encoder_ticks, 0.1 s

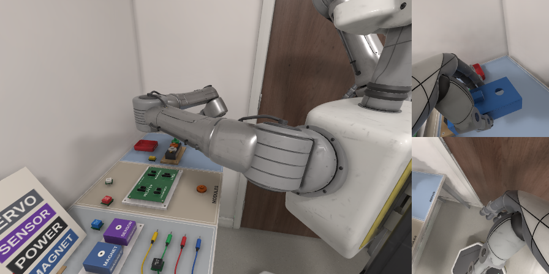R joints 145 18 95 133 -127 -96 -58, 236 -335 387, -3 74 -67, 70 -46 -55, 104, tips 9 -10 133, 25 112 135, 7 113 135, -11 113 131. L joints 81 39 -72 92 -143 97 -57, 728 108 126, 39 -8 -92, -60 -78 -19, 49, tips 13 -17 134, 24 -81 135, 7 -81 135, -11 -81 131. Torso joints 653. Base. Camera -97 487 534, 78 -45 -44, -49 -87 3
3697,2252,3131,3559,600,960,1387,104,9,-10,133,25,112,135,7,113,135,-11,113,131,2968,2496,1231,3097,416,3147,1403,49,13,-17,134,24,-81,135,7,-81,135,-11,-81,131,653,0,0,2048

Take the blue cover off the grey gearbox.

3696,2254,3133,3561,601,963,1385,104,9,-10,133,25,112,135,7,113,135,-11,113,131,2997,2418,1181,3043,429,3145,1451,34,15,-47,128,24,-64,132,7,-73,133,-11,-78,131,655,0,0,2048
